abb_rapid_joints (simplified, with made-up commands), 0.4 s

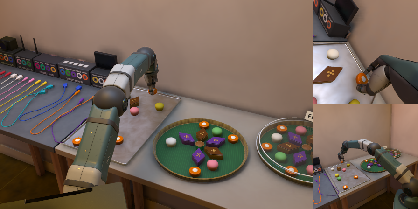R joints 28 51 48 43 -7, 735 -345 69, -2 -8 -100, 93 -37 1, 18, tips 15 24 124, 16 70 125, 7 44 68. Torso joints 477. Base. Camera -579 -85 849, 82 -17 -54, -22 -97 -3
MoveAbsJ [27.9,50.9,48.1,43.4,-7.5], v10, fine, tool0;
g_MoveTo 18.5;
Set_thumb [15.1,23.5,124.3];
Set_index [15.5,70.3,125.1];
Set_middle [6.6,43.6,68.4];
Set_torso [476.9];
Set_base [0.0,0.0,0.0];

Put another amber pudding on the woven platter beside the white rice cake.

MoveAbsJ [32.0,33.8,76.2,32.4,-7.3], v300, fine, tool0;
g_MoveTo 3.5;
Set_thumb [15.2,27.2,123.7];
Set_index [15.9,66.8,124.5];
Set_middle [6.6,43.6,68.3];
